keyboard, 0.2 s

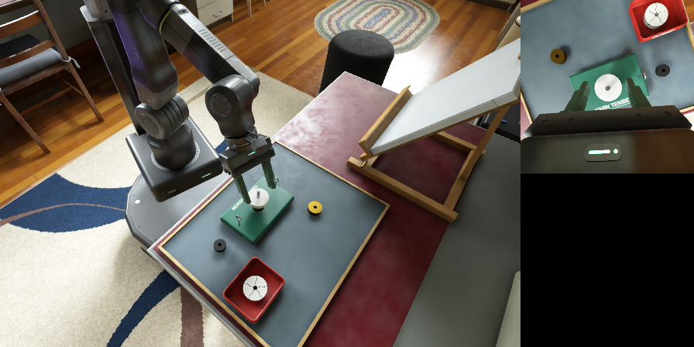R 2 565 390, 27 89 -36, -81 0 -59, 61. Camera 670, 1 79 61, 100 -1 0

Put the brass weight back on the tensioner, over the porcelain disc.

> d13 r16 w1 k1 q1 x7
